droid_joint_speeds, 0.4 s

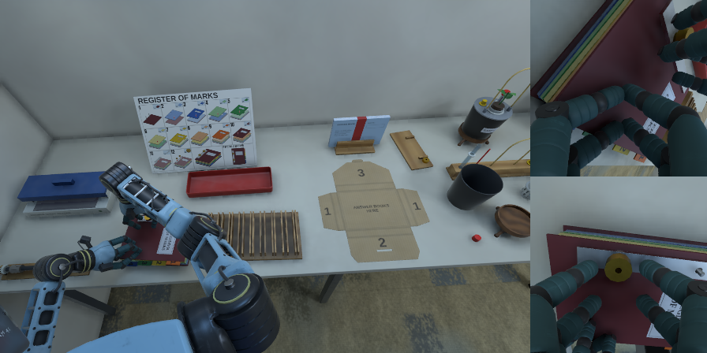R joints 50 0 -35 56 31 -102 143, 553 -79 71, -7 3 -100, -41 -91 0, 35, tips 19 -25 131, 19 26 132, -19 25 131, -19 -25 131. L joints 16 10 -28 93 -133 72 -46, 485 -12 55, 20 -66 -73, 20 -70 69, 0, tips 19 9 131, 19 -3 126, -19 -2 126, -19 10 131. Torso joints 739. Base. Camera -30 -237 909, 52 -26 -81, -48 -87 -3

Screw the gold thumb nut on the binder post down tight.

[0.14, 0.14, -0.37, -0.03, 0.23, 0.05, -1.99, 0.68, 0.000, 0.000, 0.000, 0.000, 0.000, 0.000, 0.000, 0.000, 0.000, 0.000, 0.000, 0.000, 0.00, 0.00, 0.00, 0.00, 0.00, 0.00, 0.00, 0.99, 0.000, 0.000, 0.000, 0.000, 0.000, 0.000, 0.000, 0.000, 0.000, 0.000, 0.000, 0.000, 0.000, 0.000, 0.000, 0.000]
